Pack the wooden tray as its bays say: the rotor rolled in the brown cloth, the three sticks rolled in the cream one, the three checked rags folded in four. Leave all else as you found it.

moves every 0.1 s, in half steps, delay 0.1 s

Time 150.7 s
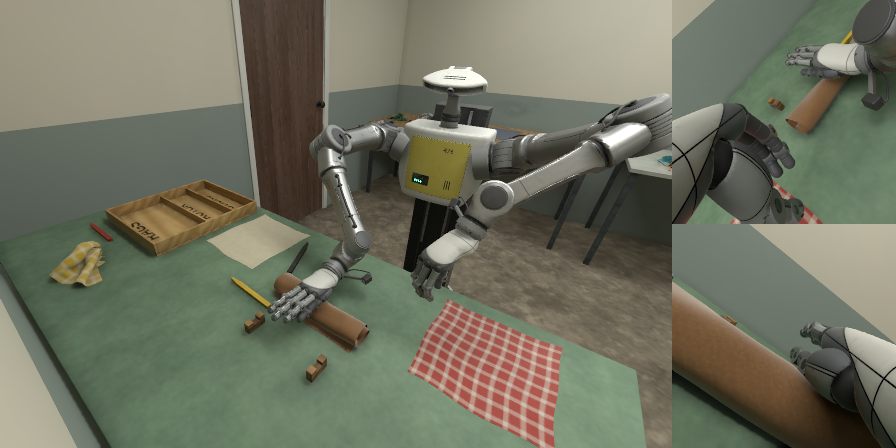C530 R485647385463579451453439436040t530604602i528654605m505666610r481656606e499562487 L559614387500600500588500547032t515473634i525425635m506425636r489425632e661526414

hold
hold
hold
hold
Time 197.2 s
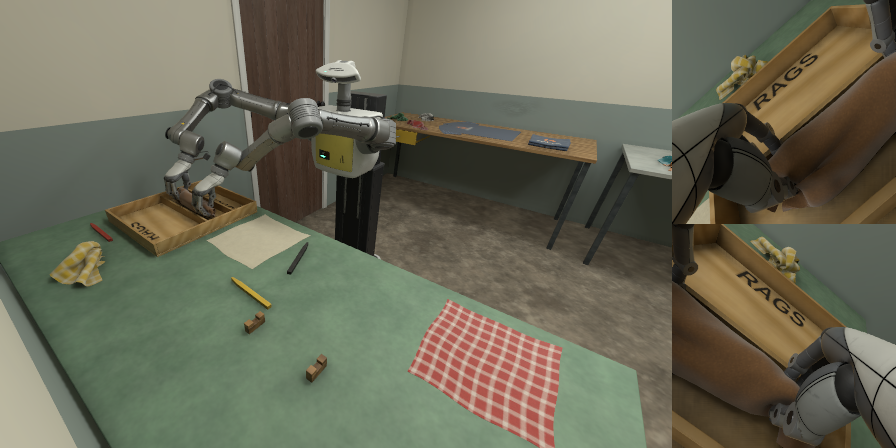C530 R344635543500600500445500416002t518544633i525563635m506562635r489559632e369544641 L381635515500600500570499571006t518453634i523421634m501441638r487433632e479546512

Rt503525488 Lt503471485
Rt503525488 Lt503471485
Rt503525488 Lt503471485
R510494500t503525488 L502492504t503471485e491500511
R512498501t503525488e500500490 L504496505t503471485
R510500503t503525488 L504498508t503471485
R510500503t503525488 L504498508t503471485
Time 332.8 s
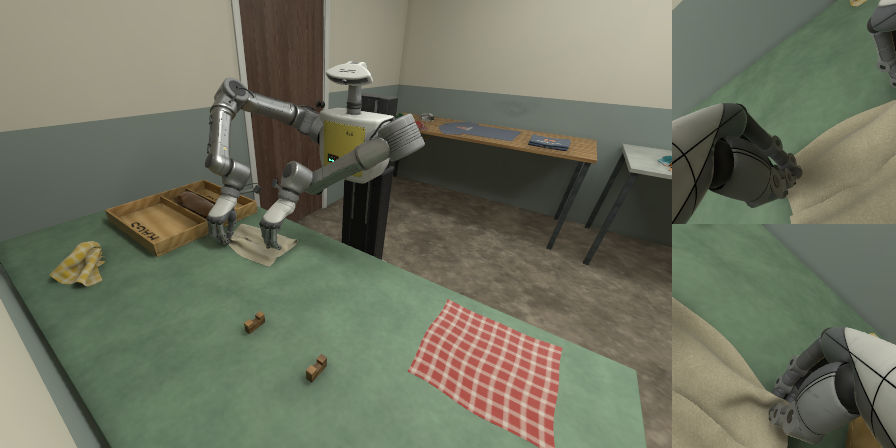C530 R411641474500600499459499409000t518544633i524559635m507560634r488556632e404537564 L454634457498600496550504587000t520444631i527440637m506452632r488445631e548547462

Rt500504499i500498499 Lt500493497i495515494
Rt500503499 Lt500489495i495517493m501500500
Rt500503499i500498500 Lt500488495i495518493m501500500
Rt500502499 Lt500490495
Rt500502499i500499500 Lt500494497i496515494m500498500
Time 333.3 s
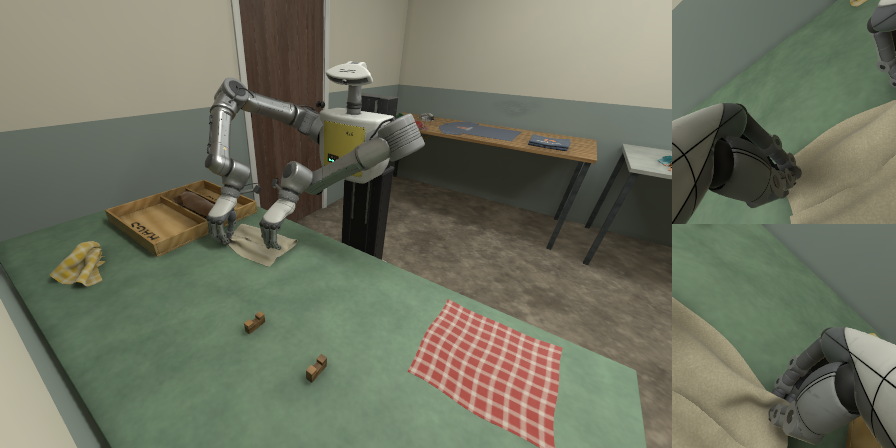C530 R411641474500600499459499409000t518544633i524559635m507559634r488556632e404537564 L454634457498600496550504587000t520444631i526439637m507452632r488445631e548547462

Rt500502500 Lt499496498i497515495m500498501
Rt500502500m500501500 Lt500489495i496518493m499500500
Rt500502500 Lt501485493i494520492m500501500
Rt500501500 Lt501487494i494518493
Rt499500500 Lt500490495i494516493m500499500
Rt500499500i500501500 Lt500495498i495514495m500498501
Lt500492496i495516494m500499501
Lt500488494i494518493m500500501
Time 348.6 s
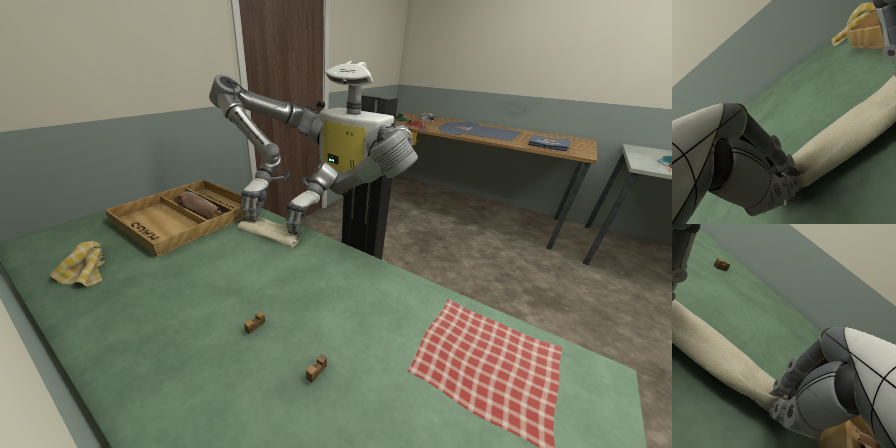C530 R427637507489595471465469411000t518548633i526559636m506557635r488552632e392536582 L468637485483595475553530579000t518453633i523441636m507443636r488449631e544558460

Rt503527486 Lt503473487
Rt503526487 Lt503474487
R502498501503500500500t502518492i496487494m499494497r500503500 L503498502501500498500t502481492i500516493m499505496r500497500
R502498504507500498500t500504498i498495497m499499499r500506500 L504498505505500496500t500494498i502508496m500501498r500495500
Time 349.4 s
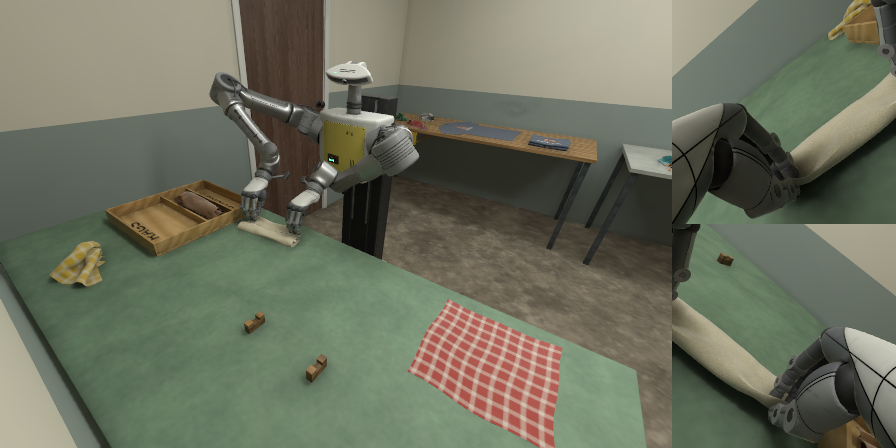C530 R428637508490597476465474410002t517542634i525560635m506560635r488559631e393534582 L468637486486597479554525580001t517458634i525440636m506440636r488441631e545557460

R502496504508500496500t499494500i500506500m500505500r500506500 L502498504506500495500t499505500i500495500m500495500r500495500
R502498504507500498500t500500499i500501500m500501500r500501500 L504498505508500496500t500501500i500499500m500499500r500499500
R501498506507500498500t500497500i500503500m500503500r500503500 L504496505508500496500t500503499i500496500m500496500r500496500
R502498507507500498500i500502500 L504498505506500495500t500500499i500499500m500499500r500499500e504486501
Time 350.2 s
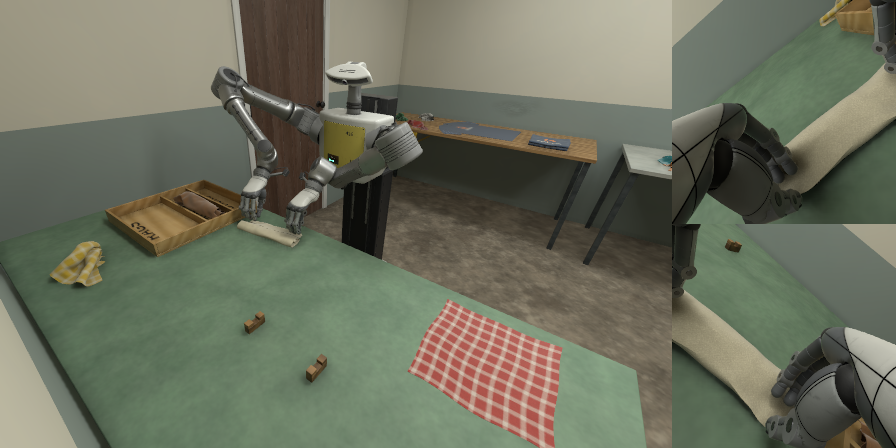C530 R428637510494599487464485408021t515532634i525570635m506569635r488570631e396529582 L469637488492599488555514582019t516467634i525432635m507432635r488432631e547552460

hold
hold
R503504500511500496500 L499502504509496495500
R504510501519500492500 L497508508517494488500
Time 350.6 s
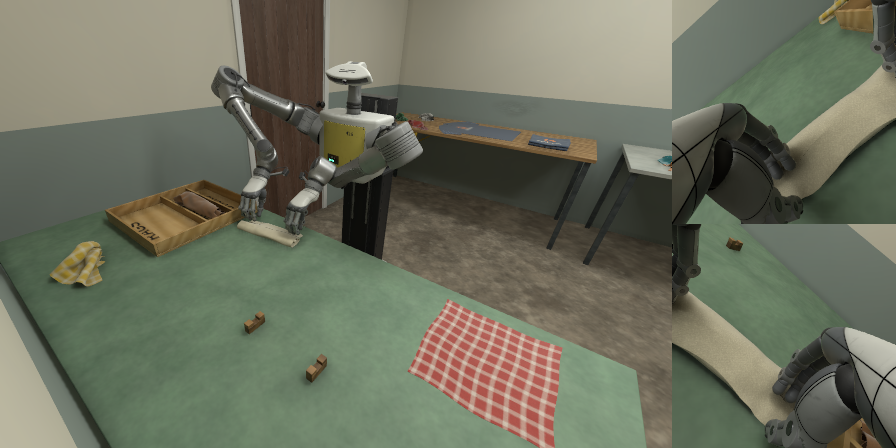C530 R428637510495599487464486408027t515530634i525572635m506573635r488573631e396528582 L470637488492599489555513582027t515471634i525428635m507428635r488427631e547552460

R506508505520500493500 L500508510517494488500
R507504510518498493500 L503504512516498489500
R509502515515500494500 L506502515513500493500
R509502515512500494500 L508500516512500494500
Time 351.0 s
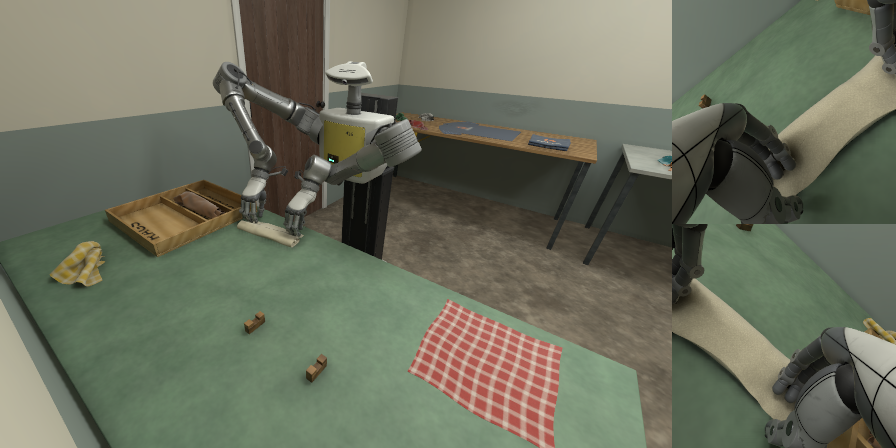C530 R430639511500600501464501407027t515529634i525572635m506573635r488573631e400524579 L470639490501600501553499585027t515471634i525428635m507428635r488427631e546550461

R509502515511500496500 L509502517509500495500
R508502516510500497500 L508500516508500493500
R508500516507500498500e508492496 L508500516506500495500
R508498516504500498500e506492499 L508500516504500498500
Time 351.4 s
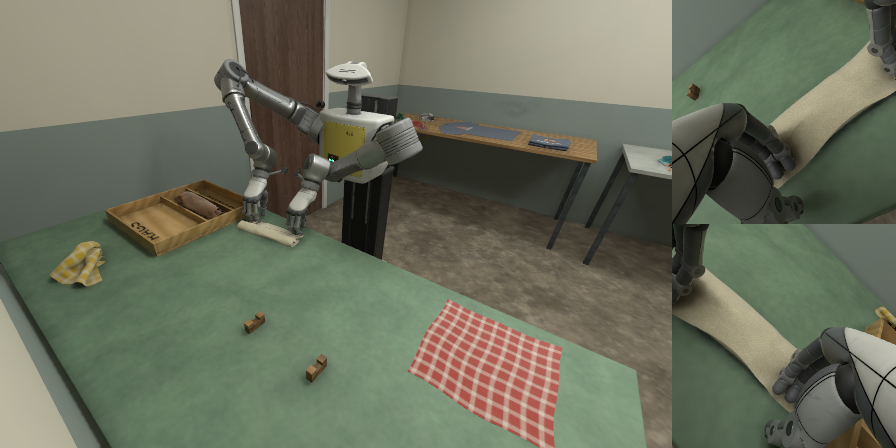C530 R431640514503600509464510407027t515529634i525572635m506573635r488573631e402522578 L471639493505600508553490584027t515471634i525428635m507428635r488427631e547549461

R509498517504500498500 L508498516504500498500
R508498519504500498500 L508498516
R507500518504500498500 L508498516504500498500
R508500516504500498500 L509500517
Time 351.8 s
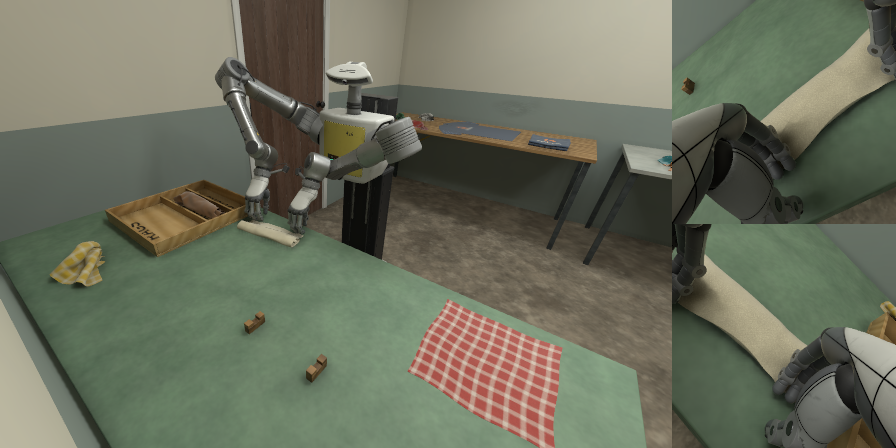C530 R433639518504599512464513408027t515529634i525572635m506573635r488573631e403521579 L473639497507599511552487584027t515471634i525428635m507428635r488427631e546549461

R509498517 L509498517502500497500e493494502
R509498517503500500500 L508498519502500497500e489484504
R509498517504500498500 L505498519504502498500e478450519
R508498516504500498500 L508498516504500498500e467422533
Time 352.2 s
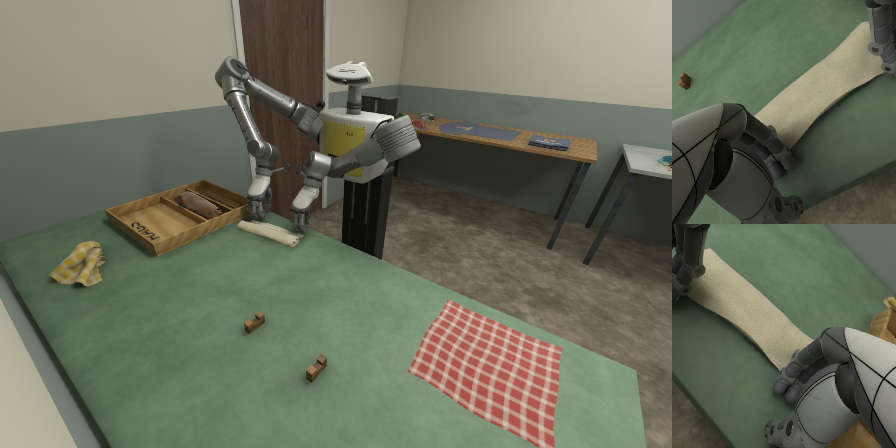C530 R435639521505599514464515408027t515529634i525572635m506573635r488573631e403520579 L475639500509599514552484584027t515471634i525428635m507428635r488427631e545547462

R504498511 Le476440527
hold
hold
R503498500
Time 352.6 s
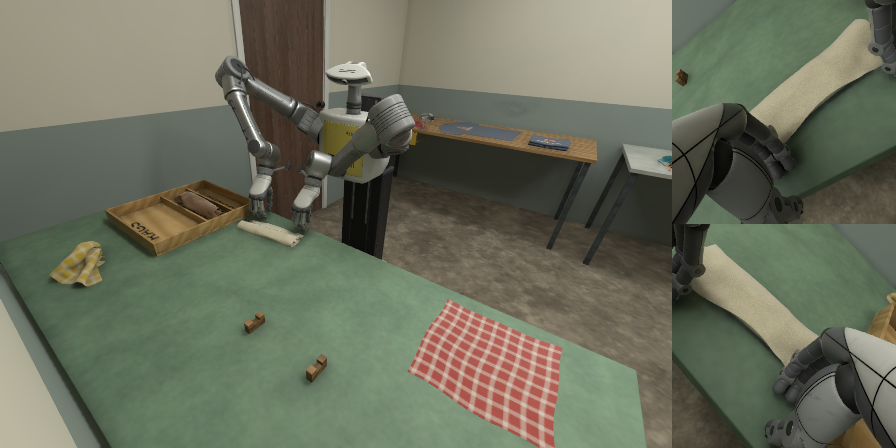C530 R436639523506599516464517408027t515529634i525572635m506573635r488573631e403520580 L476639502509598515552482584027t515471634i525428635m507428635r488427631e541536467

L502498501
hold
R496486492499500502500t499496500i500503500m500503500r500503500 L504488488499502502500
R488466473496502502500t499495500i500504500m500504500r500504500 L512474461496502502500
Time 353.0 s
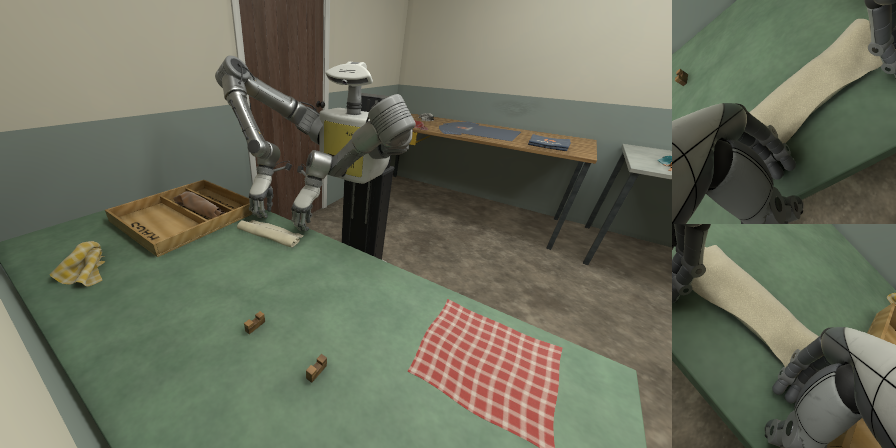C530 R436639523506598516464517408027t515529634i525572635m506573635r488573631e403520580 L476639502509598515552482584027t515471634i525428635m507428635r488427631e541536467

R487458457493502502500t500497500i500503500m500502500r500503500 L519464439495502504500
R491466455493502502500t499496500i500504500m500504500r500504500 L520462432495502504500e571476499
R500478457492502504500m500503500 L515464428495504504500t500501500m500499500r500499500e570478501
R509486456492504504500t499495500i500505500m500506500r500505500 L511468427494504505500e562488502
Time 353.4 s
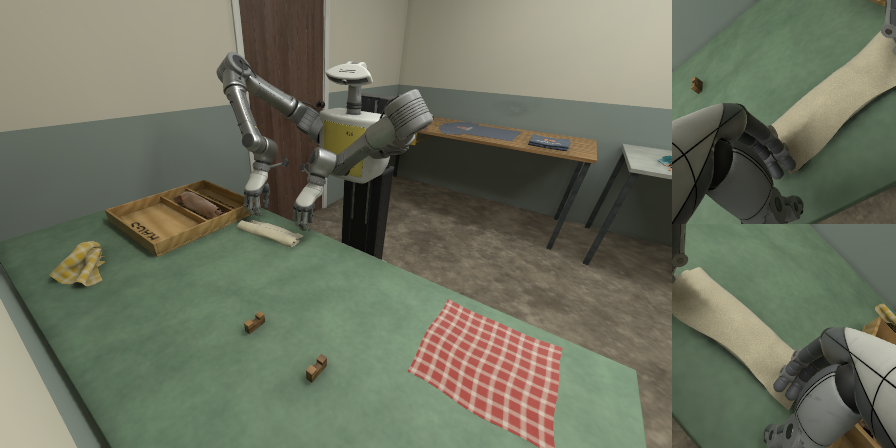C530 R433632515505599513463513408035t514525634i525577635m506576635r488577631e404516581 L479633491508599512554485583027t515471634i525428635m507428635r488427631e554532466

R519492456493506502500t500498500i500502500m500502500r500502500 L508472428492504504500t500501500i500499500m500499500
R527494455493506502500t499496500i500504500m500504500r500504500 L506474426492504504500t500501500
R532496452493504502500t500498500i500502500m500502500r500502500e533506454 L506474426492504507500t500502500i500498500m500499500r500499500
R535496451493504502500t499495500i500505500m500505500r500505500 L505474425492504507500
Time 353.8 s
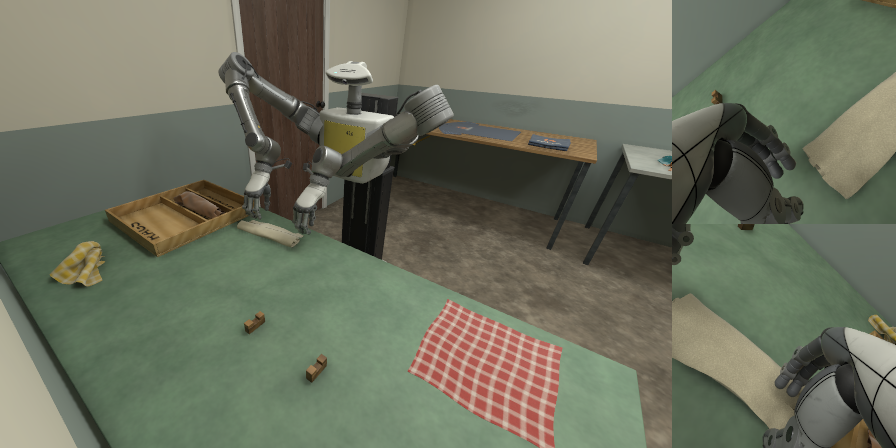C530 R436631505503600508459508409044t514521634i525581635m507581635r488582632e409517574 L480627475505600507557491582029t515472634i525427635m507427635r488426631e566530467

R535496451492504504500t500498500i500502500m500502500r500502500 L506474424491504505500m500499500r500499500
R528496451492504504500t499495500i500504500m500504500r500504500 L506474426491504505500m500499500
R520506455493504502500t499494500i500505500m500505500r500505500 L508474431491502505500e533502503
R511518456493504502500i500505500 L509474436490502507500e528502504
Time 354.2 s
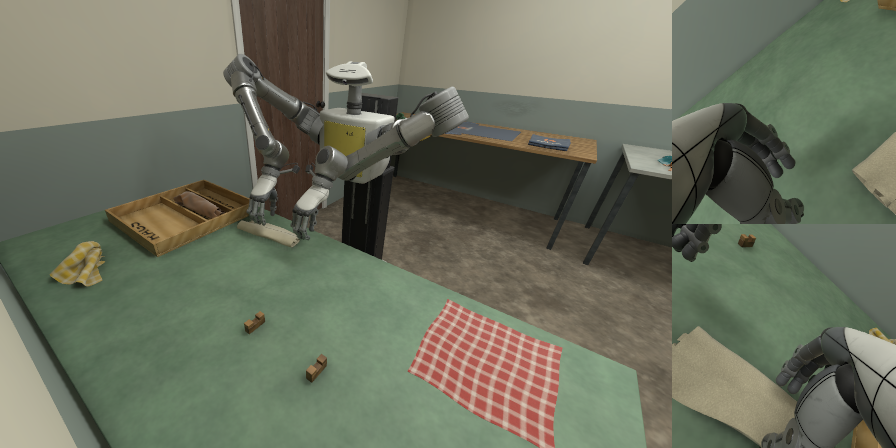C530 R443630494501600503456503410053t513517634i525585635m507586635r488586631e416518565 L481622458501600502560498580032t515473634i525426635m507426636r488425631e576531467

R504528468496504502500 L506480456491500508500
R501528486 L505490481
R498524499 L501496498497500500500
R498522503
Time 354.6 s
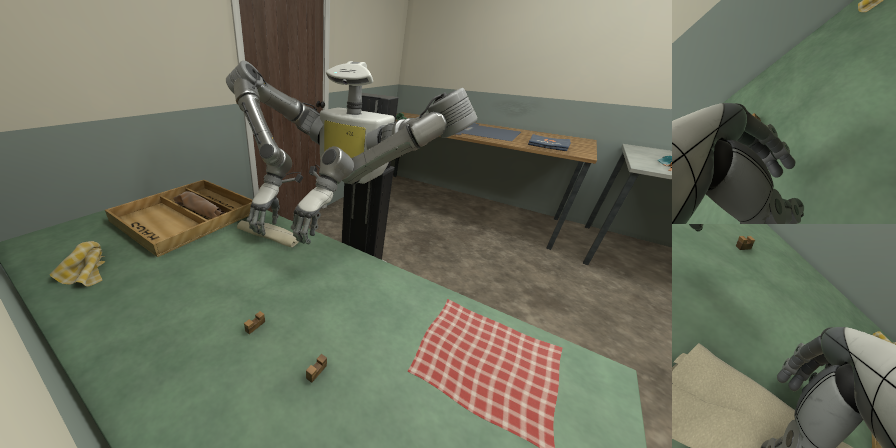C530 R445635486500600501454501411062t512512634i525590635m507590635r488590631e419523558 L483619447497600497560504580032t515473634i525425635m507425636r488425631e581531468

R499520504
R500520503
R500514503
hold
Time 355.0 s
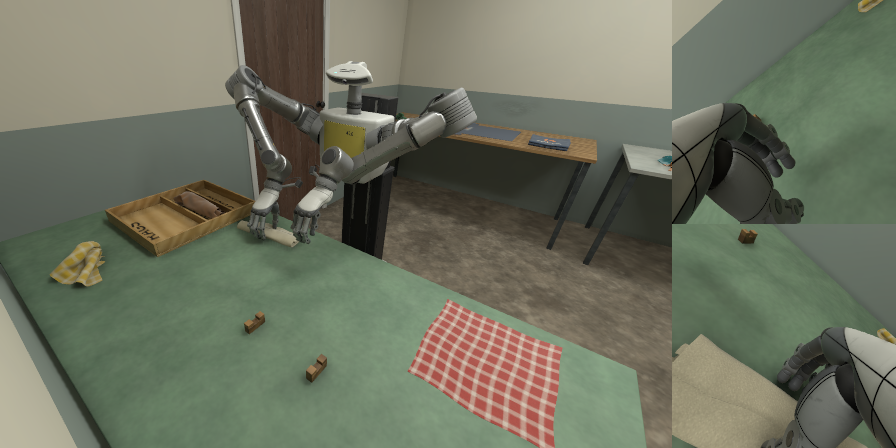C530 R445640486500600501454501411062t512511634i525590635m507590635r488590631e419527556 L483618447497600496560505580032t515473634i525425635m507425636r488425631e581531468

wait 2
Rt500501500
hold
L498498503
hold
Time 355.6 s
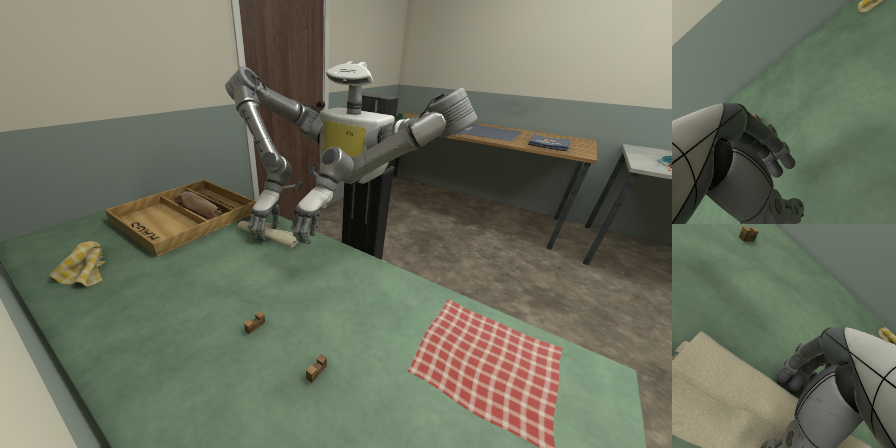C530 R445641486500600501454501411063t512511634i525590635m507590635r488590631e419527556 L483618447497600496560505580032t515473634i525425635m507425636r488425631e581531468

hold
hold
Rt501504500i500496500m500497500r501497500
Rt501505500i500495500m500495500r501495500
Ri500495500m500495500r500495500
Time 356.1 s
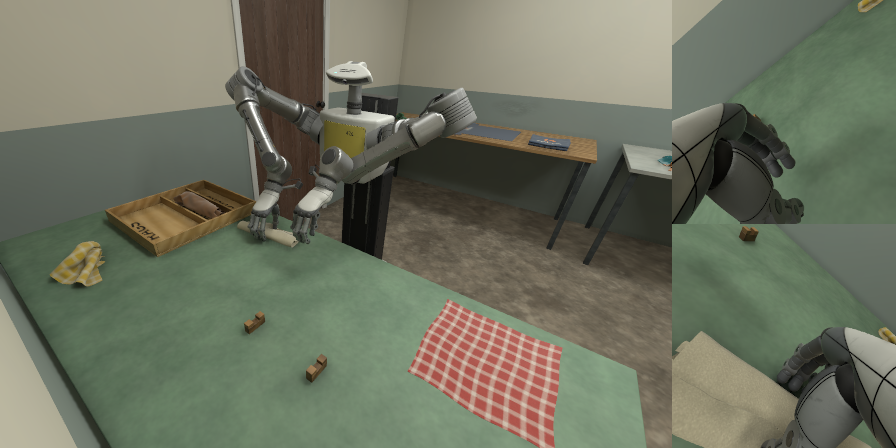C530 R445641486500600501454501411060t512512634i525588635m507588635r489589631e419527556 L482618447497600496560505580032t515473634i525425635m507425636r488425631e581531468

Rt501505500i500495500m500495500r500495500
Ri500495500m500495500r500495500
Rt501504500i500495500m500495500r500495500
Rt501504500i500495500m500495500r500495500
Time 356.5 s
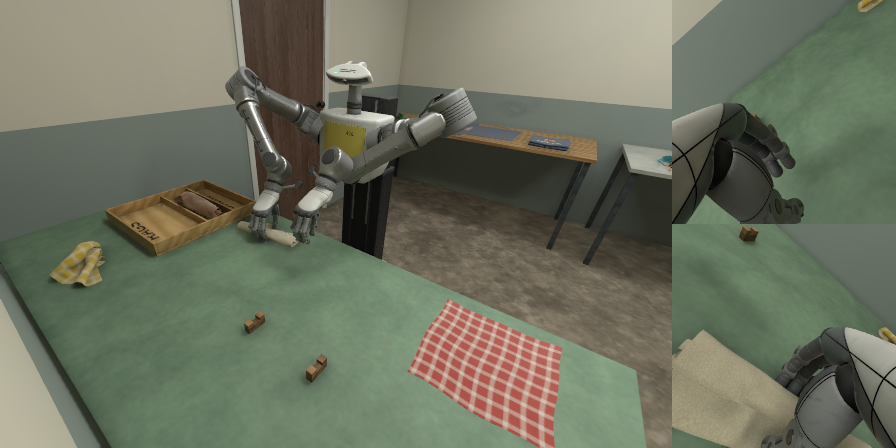C530 R445641486500600501454501411050t513516634i525581635m507582635r489582632e419527556 L482618447497600496560505580032t515473634i525425635m507425636r488425631e581531468

Rt501505500i500495500m500495500r500495500
Ri500495500m500495500r500494500
Rt501506500i500495500m500495500r500494500
Rt500501500i500494500m500494500r500494500
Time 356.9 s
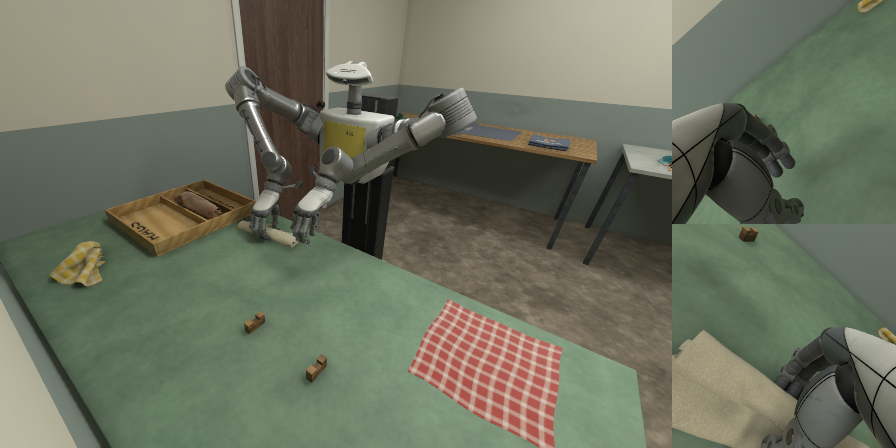C530 R445641486500600501454501411045t513516634i525577636m507577636r489576632e419527556 L482618447497600496560505580032t515473634i525425635m507425636r488425631e581531468

Ri500494500m500494500r500494500
Ri500493500m500494500r500493499
Ri500493500m500494500r500493499
Ri500492499m500493499r500493499
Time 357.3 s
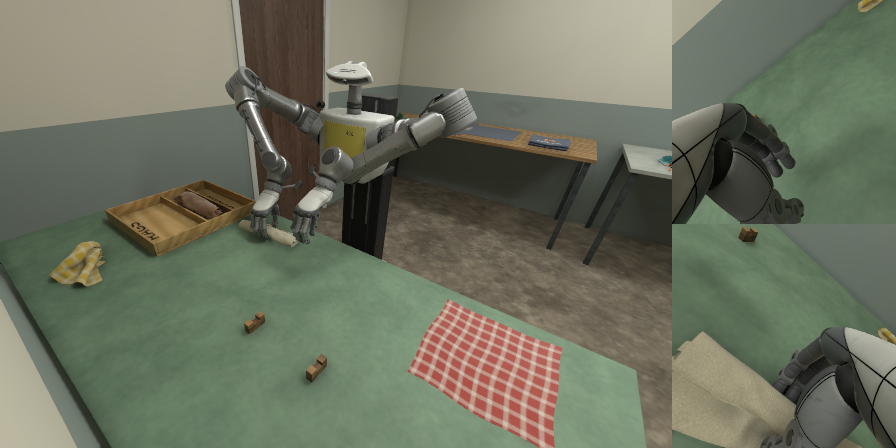C530 R445641486500600500454500411042t513514634i525572636m507572636r489570632e419527556 L482618447497600496560505580032t515473634i525425635m507425636r488425631e581531468

Ri500491499m500493499
Ri499492499m500493499r500494500
Rt501505500i499498499m500494499r500494500
Ri499499499m500493499r500493499
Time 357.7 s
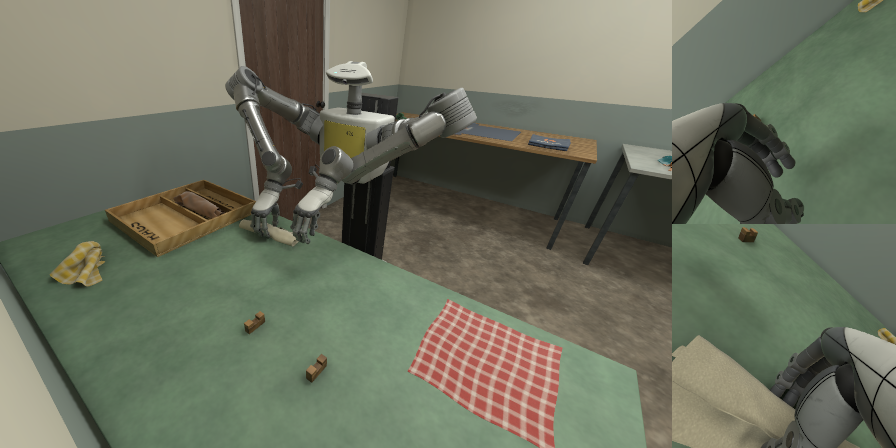C530 R445641486500600500454500411040t512510634i525567636m507566636r489565632e419527556 L482618447497600496560505580032t515473634i525425635m507425636r488425631e581531468

Ri500496499m500498499
Rt502515499i499492498m500497498r500496498
Rt502524497i499489496m499495497r500495498
Rt503530496i498486495m499493497
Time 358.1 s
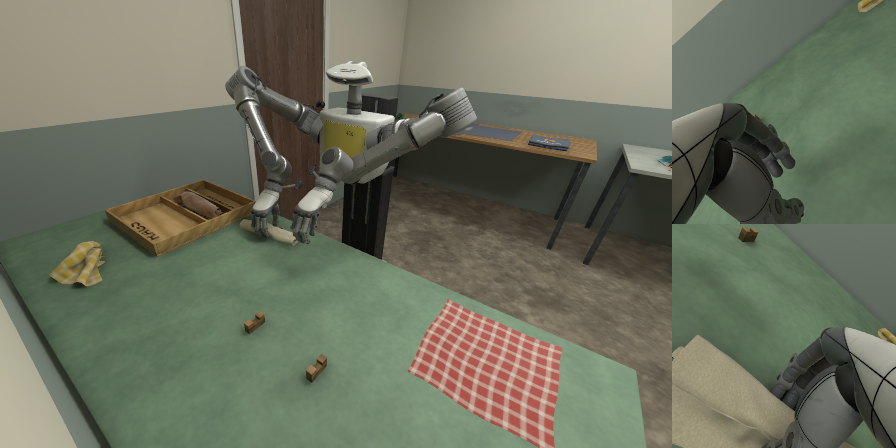C530 R445641486500600501454500411039t512509634i525565636m507565636r489563632e419527556 L482618447497600496560505580032t515473634i525425635m507425636r488425631e581531468

Rt503530496r500496498
Rt503529496r500495498
Rt503530496i498486496m500493498
Rt503530496r500496498
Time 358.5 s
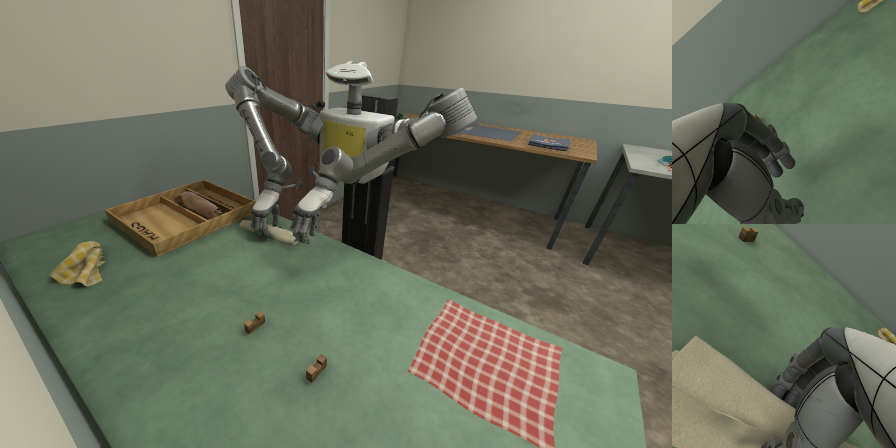C530 R445641486500600501454500411038t512510634i525564635m506564635r489564632e419527556 L482618447497600496560505580032t515473634i525425635m507425636r488425631e581531468

R500496503t503530495m500492497
R500488503t503531495i498485495m500491497
R500480503t503531496r500496499
R500474503t503531496e505484506
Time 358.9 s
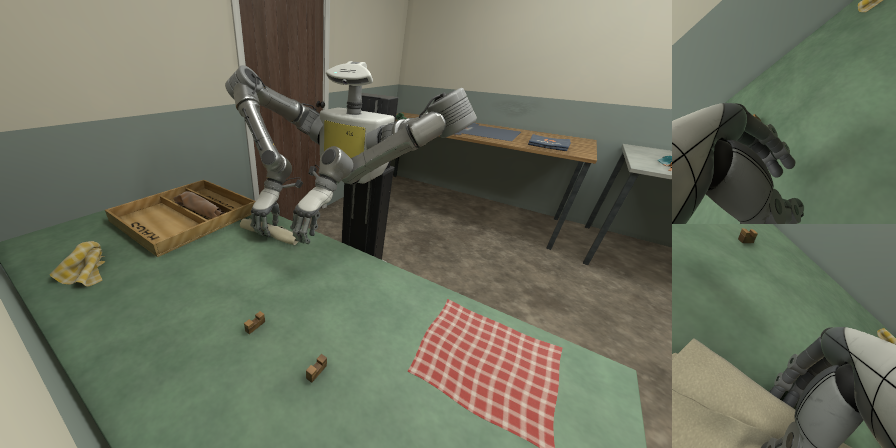C530 R445639486500600501454500411037t512510634i526564636m507564636r489564632e419526556 L482618447497600496560505580032t515473634i525425635m507425636r488425631e581531468

R500472503496500502500t503532495i497485495
R501468506491502505500t503533495i497484495m499490497
R501466506485504509500t503533495m499490496
R500464507480506513500t503533495i497483494
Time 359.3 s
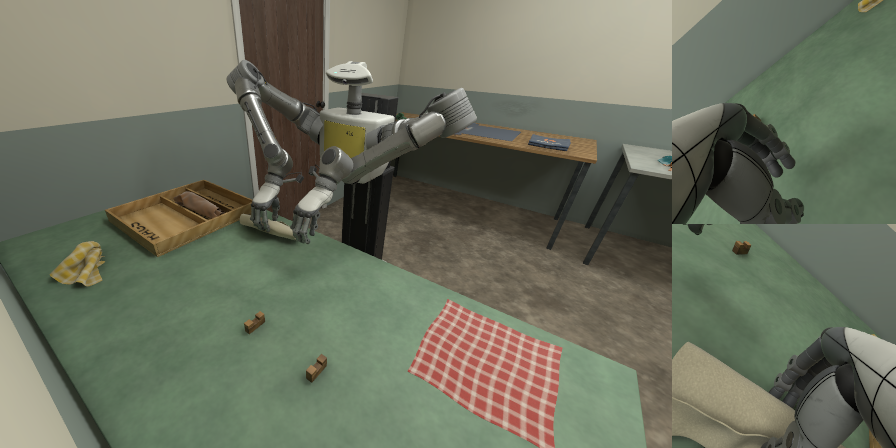C530 R445633486497600496453495412037t512510634i526564637m506564637r489564632e420522558 L482618447497600496560505580032t515473634i525425635m507425636r488425631e581531468

R501462508477506513500t504533495m500489496
R501458508476506512500t504534495
R500456510476508514500t504534495
R498454509476508514500t504534495
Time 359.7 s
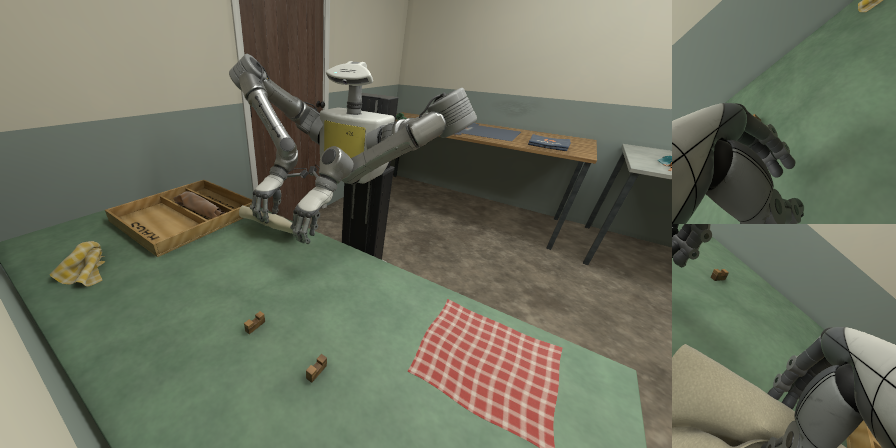C530 R444625487488597480450476416036t512510634i526562637m507563637r489564632e423518560 L482618447497600496560505580032t515473634i525425635m507425636r488425631e581531468

R501466506484504511500t504535494i496484494
Rt503528494i497486495m499490496r500498499
Rt500509498i499494499m500494499r500498500
Rt498490503i501506503m500504502r500501501
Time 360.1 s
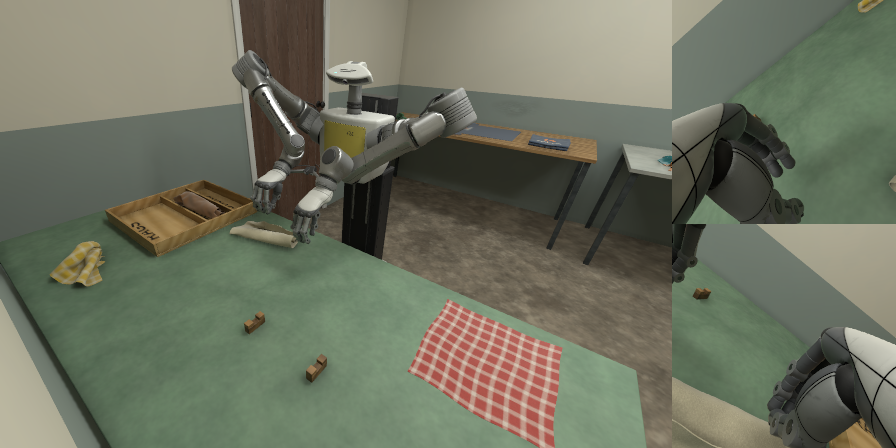C530 R444620487482594471450466420000t517539631i524549632m506552633r489560630e425515560 L482618447497600496560505580032t515473634i525425635m507425636r488425631e581531468

Rt499494504i501504503m500502503r500498501
Rt500499502i501505502m500503502r500496500
Rt501505501
R492498504t501506500i500509500m500508500r500505500e499500502 L495498509t500503500i500497500m500498500r500497500
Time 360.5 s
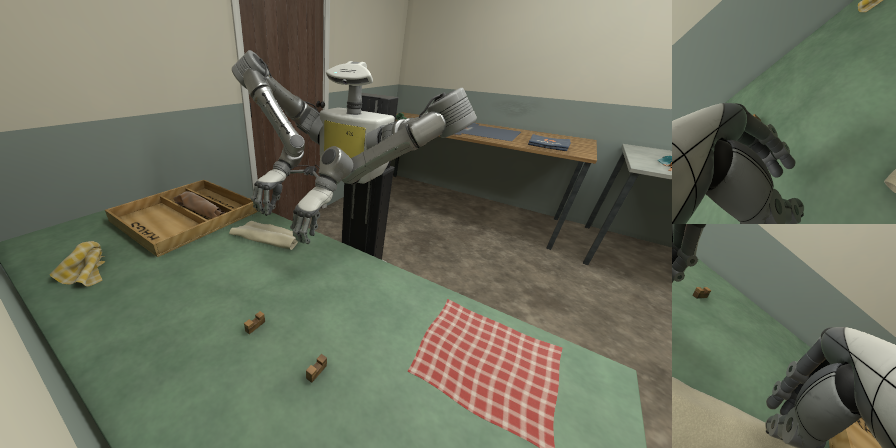C530 R444620487481594471450466420003t516535634i525554635m506554635r489557631e425515560 L482618447497600496560505580032t515473634i525425635m507425636r488425631e581531468

R478500506502498497500i500508500e487498513 L487500523500496500500
R467500507506496495500 L480500535m500498500
R463500509508494496500t500497500i500505500m500505500r500505500 L477500540501496498500t500503500i500498500m500497500r500497500
R464500508508494496500t500498500i500502500m500503500r500502500 L476502537501494498500
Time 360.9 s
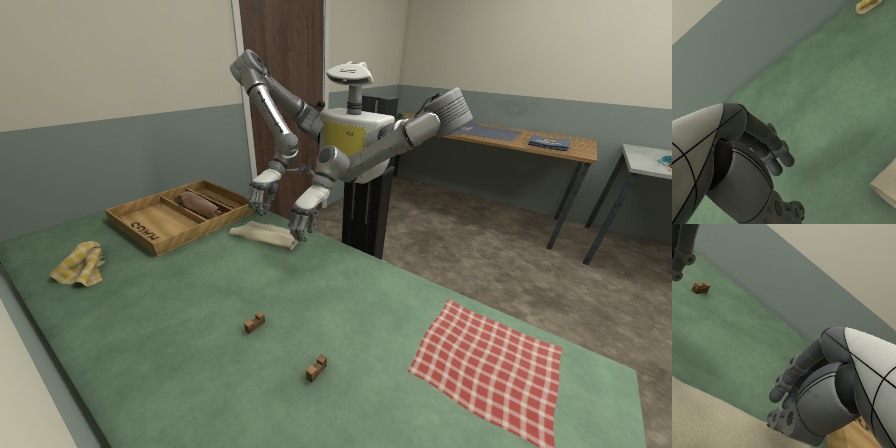C530 R439620488484595474451470418007t517539634i525562635m506562635r489563631e423514563 L480619452497600496559505581037t514476634i525423635m507423636r488422631e578531467

R467500507508494496500t499495500i500505500m500505500r500505500 L478504536500494500500t499504500i500496500m500496500r500496500
R470502507508494496500t500498500i500502500m500502500r500502500 L480506535500496500500t500502500i500498500m500498500r500498500e460496497
R471502508506494495500t499496500i500505500m500504500r500504500 L483506532501496498500t499504500i500496500m500496500r500496500
R472502506506494495500t500498500i500502500m500502500r500502500 L481506531501494498500t500502500i500498500m500498500r500499500
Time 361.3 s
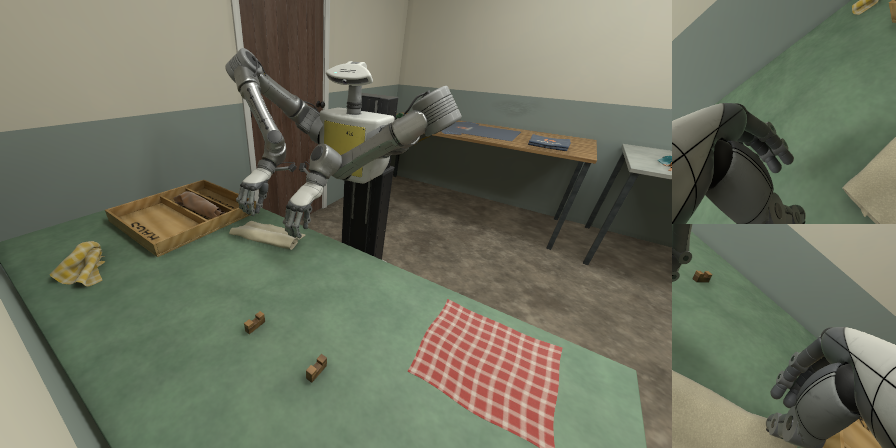C530 R433621489488597479454476414015t516535634i525566635m506566635r489567631e418513568 L475620459498600497555504583044t514479634i525419635m507419636r488418631e570530467

R471504505508496496500t499495500i500505500m500505500r500505500 L482508529500494500500t499505500i500495500m500495500r500496500
R472506506508496496500t500498500i500501500m500502500r500502500 L484510528500496500500t500502500i500498500m500499500r501499500
R475506506508494496500t499496500i500504500m500504500r500504500 L486510525500496500500t499504500i500496500m500496500r501496500
R478506506508494496500t500498500i500502500m500502500r500502500 L486510522501494498500t500501500i500499500m500499500r500498500
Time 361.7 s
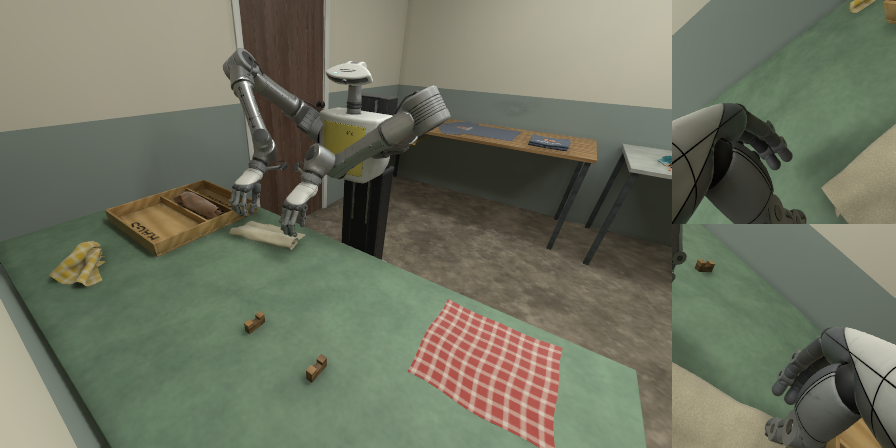C530 R427622490491598485457482412023t515531634i525570635m506571635r489571631e414513572 L471622465498600497552503585052t513483634i525415635m507415636r489415631e563530466

R480508507508494496500t499495500i500505500m500505500r500505500 L486512522t499504500i500496500m500495500r500495500
R481508505508494496500t500498500i500502500m500502500r500501500e481514508 L487512520502496501500t500502500i500498500m500498500r500498500
R481508505508494496500t499496500i500504500m500504500r500504500e477520510 L489512517500494500500t499505500i500495500m500496500r500496500
R482510507506496495500t500498500i500501500m500501500r500501500e478518509 L491512515501494498500t500502500i499499500m500499500r500499500e470502502
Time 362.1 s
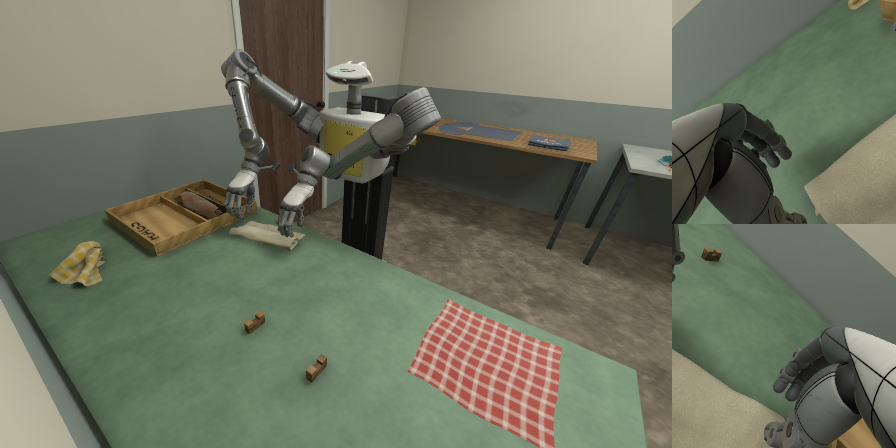C530 R422624491495599491460489409031t515527634i525575635m506575635r488575631e412514574 L468625469498600498549502587059t512487634i525412635m507411636r489411631e557532466

R485512506506496495500t499495500i500504500m500504500r500505500e481518505 L491512515501496498500t499504500i499496500m500496500r500496500e470502502
R486510505508494496500t500498500i500502500m500502500r500502500e479520504 L493512512500496500500t500502500i500498500m500498500r500498500
R489510504508494496500t499496500i500505500m500504500r500504500e479520504 L494514511500494500500t499505500i500495500m500495500r500495500
R491514505505496496500t500499500i500502500m500501500r500501500e479524504 L494514508t500502500i500498500m500498500r500498500
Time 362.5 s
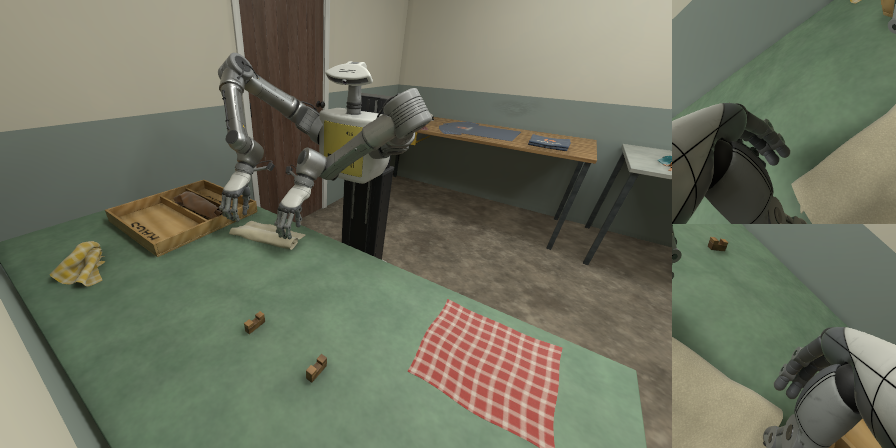C530 R419627492498600496464496407039t514523634i525578635m506578635r488579631e407517576 L466628471499600498545502589067t512491634i525408635m507408636r489407631e551532466

R491518505502498497500t499496500i500504500m500504500r500504500e479528501 L495516506500498500500t499504500i500496500m500495500r500495500
R492522507501498498500t500498500i500501500m500502500r500502500e480528500 L496518505t500502500i500498500m500498500r500498500
R495524506t499495500i500504500m500505500r500504500e485526493 L496520505t499504500i500496500m500497500r500496500
R496524505t499493500i500507500m500507500r500507500 L498518503r500498500
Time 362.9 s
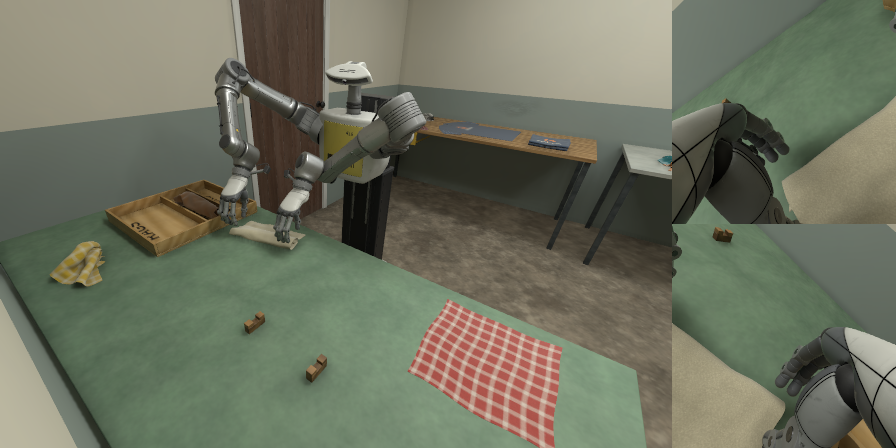C530 R417631493499600499466498406046t513520634i525582635m506582635r488583631e403521577 L465632472499600499544501590075t511494634i525404636m507403636r489403631e548535466

R500514503t499491500i500509500m500509500r500509500 L499510502
Rt498490500i500510500m500510500r500510500
Rt498490499i500510500m500510500r500510500
hold
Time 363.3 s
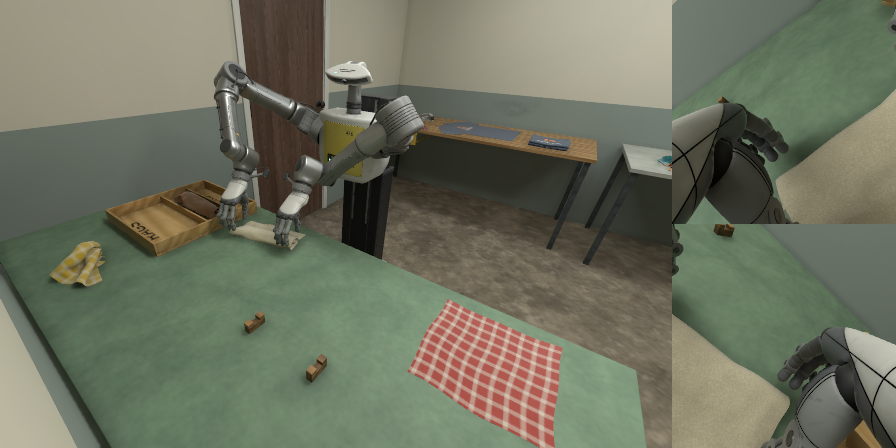C530 R417634493499600499466498406069t512509634i525593635m506594635r488594632e402524576 L465634472499600499544501590079t511497634i525401636m507402636r489401631e546537465

hold
hold
L503498500
hold
hold
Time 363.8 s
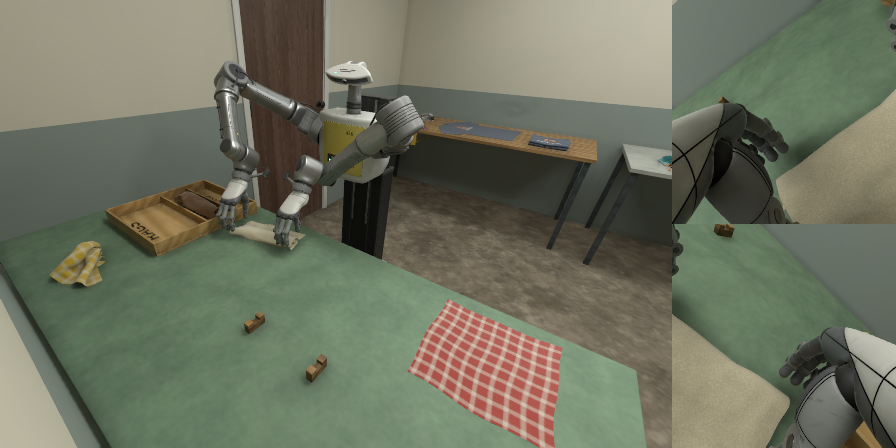C530 R417634493499600498466498406078t511504633i525598635m506598635r488599632e402524576 L465634472499600499544502590079t511497634i525401636m507402636r489401631e546537465

hold
R500504497 L500506503
R498512493 L500512503
R498514493 L502516501
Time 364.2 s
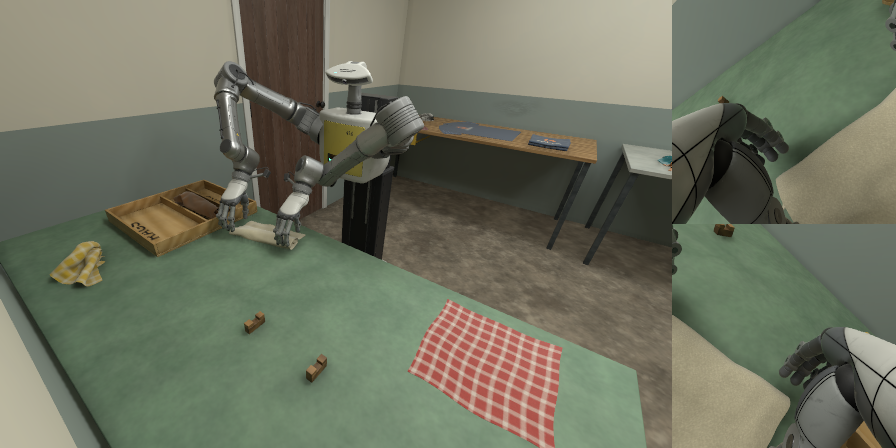C530 R417635492499600499466498406078t511504633i525598635m506598635r488599632e402524576 L465635472499600499544501590079t511497634i525401636m507402636r489401631e546537465

R500514497 L500514500
R502514501 L500514503
R500516503 L500514503
R500516503 L500514503
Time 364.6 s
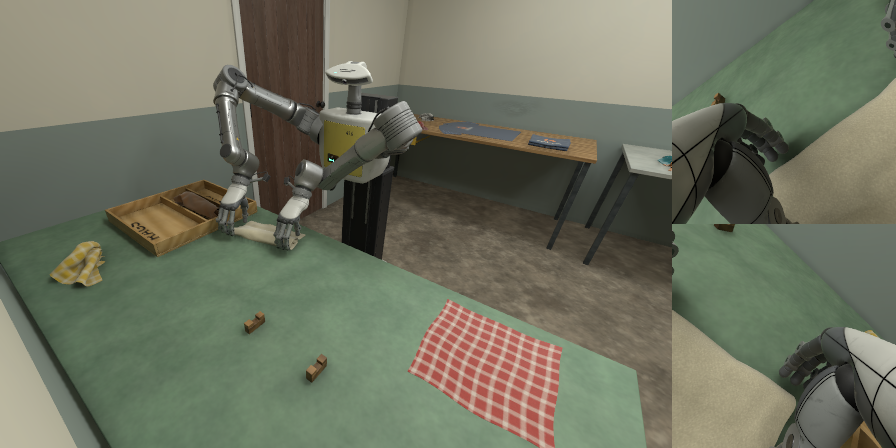C530 R416638491499600499466498406078t511504633i525598635m506598635r488599632e402527574 L465639472500600499544501590079t511497634i525401636m507402636r489401631e545540464

R500514503 L499514502
R503508502
L502502501
R500500503
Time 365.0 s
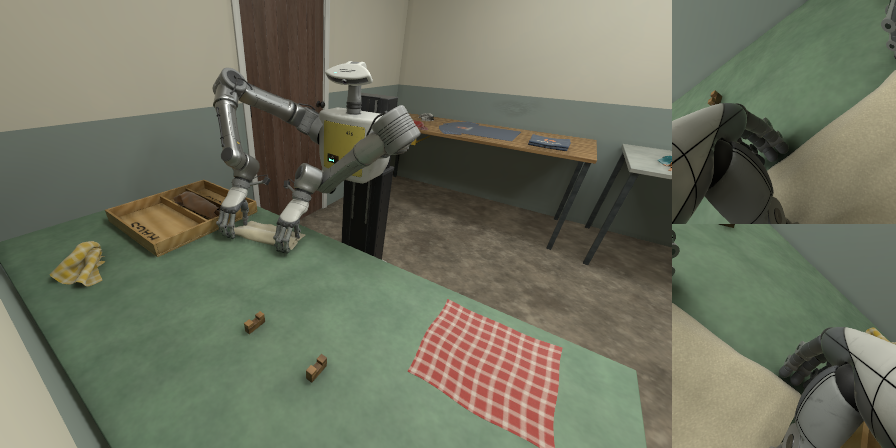C530 R417641491500600499466498406078t511504633i525598635m506598635r488599632e401529573 L465641472500600499544501590079t511497634i525401636m507402636r489401631e544542463

hold
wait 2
Rt501506501i500496500m500497500r500497500 Lt500498500i500503500m500503500r500503500
Rt501509501i500493500m500493500r500493500 Lt501494500i500506500m500507500r500507500
Rt502512500i500490500m500490500r500491500 Lt501491500i500509500m500510500r500510500
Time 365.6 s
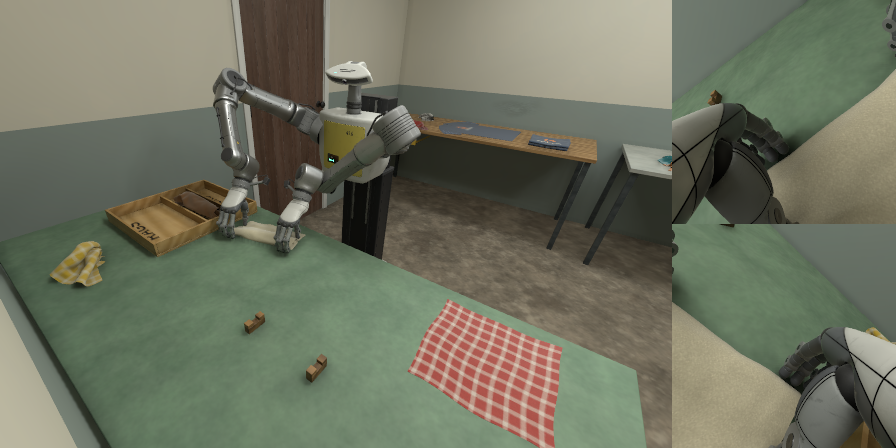C530 R416641492499600499466498406074t511506634i525596635m506597635r488597631e401529573 L465641472499600499544501590077t511496634i525403636m507404636r489403631e544543463

Rt502510500i500490500m500489500r500490500 Lt502490500i500510500m500511500r500510500
R502500501t502509500i500489500m500489500r500490500 Lt502490500i500511500m500510500r500510500
Rt502510500i500489500m500490500r500489500 Lt502490500i500511500m500510500r500510500
Rt502509500i500495500m500495500r500490500 Lt502490500i500511500m500506500
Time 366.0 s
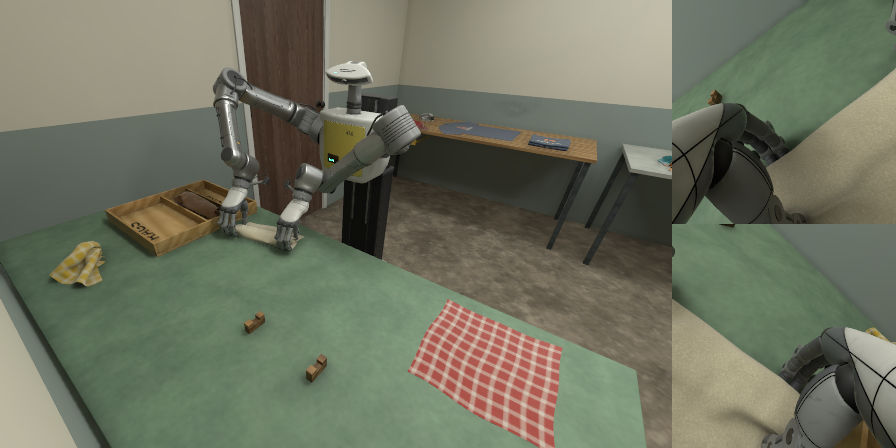C530 R416641492499600499466499406049t513517634i525582635m506583635r488584632e401529573 L465641472499600499544501590052t513485634i525416636m507417636r489416631e544543463

Rt501504500i500495500m500495500r500495500 Lt502490500i500505500m500506500r500505500
Rt500503500m500496500r500497500 Lt500497499i500503499m500503499r500506500
Rt501503500i500497500 Lt501485497i499510498m499508498r500508500
Rt501511498i499494499m500497499r500496500 Lt502475493i499517496m499510497r500508500
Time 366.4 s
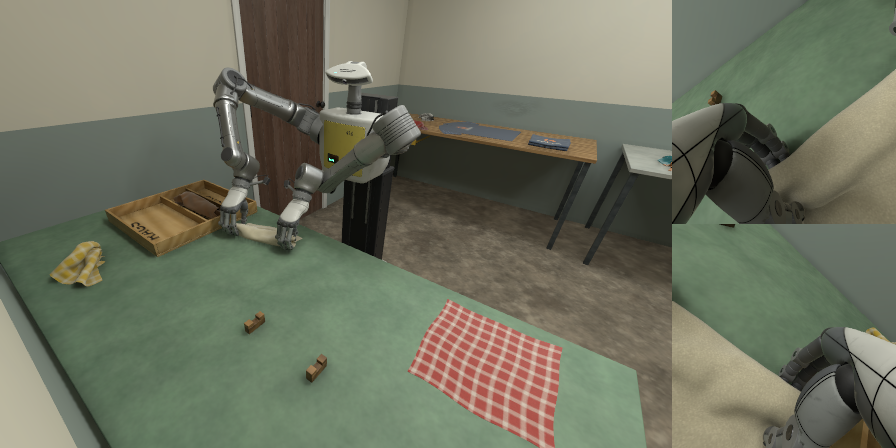C530 R416641492499600499466499406036t514523634i525576635m506576635r488576632e401529573 L465641472499600499544501590036t514476634i525424635m507424635r489425631e544542463

Rt502522495i499488497m500494498r500494500 Lt502475493i499516496m500509498
Rt502523494i499487497m500493498r500494500 Lt500486496i499510498m500507499r500505500
Rt500511497i500493498r500495500 Lt499494498i499509498m500503500r500504500
Rt499500500i500498500m500498500r500496500 Lt499502501i500505500m500501501r500505500
